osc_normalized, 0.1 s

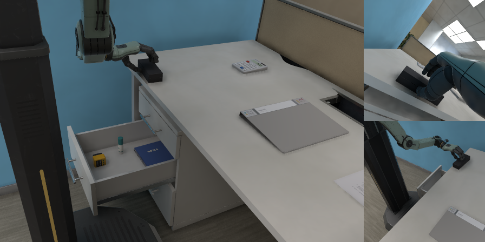R 376 438 793, 64 -5 -77, 76 -6 64, 46, tips 21 28 148, 27 92 149, 5 96 149, -16 107 145. Camera -138 -796 1394, 42 72 -55, 88 -46 7

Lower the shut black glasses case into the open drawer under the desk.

[0.000, 0.000, 0.000, 0.000, 0.000, 0.000, 0.03, -0.001, -0.050, 0.008, 0.003, 0.025, 0.004, 0.000, 0.012, 0.007, 0.000, -0.033, 0.000]
